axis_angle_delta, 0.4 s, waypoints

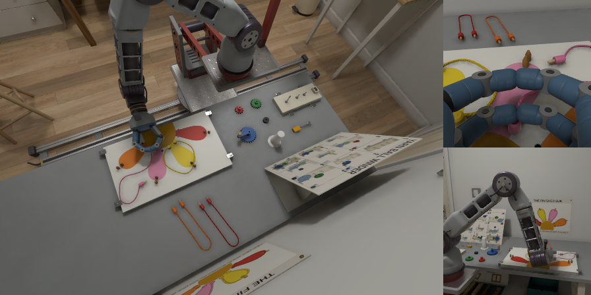R 590 -496 63, 95 -8 -30, -8 -100 0, 0, tips 18 -5 132, 18 5 132, -18 6 131, -18 -7 131. Base. Camera 891 -418 790, -27 22 -94, 42 90 9

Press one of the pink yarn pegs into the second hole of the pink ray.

position: 0.3 -0.2 0.4; rotation: 0.09 0.95 -0.31 3.3; gripper: 3.1; thumb: 0.0 -1.9 0.0; index: 0.0 1.9 -0.2; middle: 0.0 2.0 -0.1; ring: 0.0 -1.8 -0.1
base: 0.0 0.0 0.0
